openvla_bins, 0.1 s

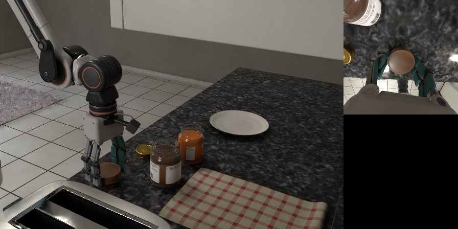R -164 139 898, -3 91 40, -64 29 -71, 71. Camera 533, 2 -91 -40

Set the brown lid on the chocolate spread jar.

135 112 124 127 129 125 130
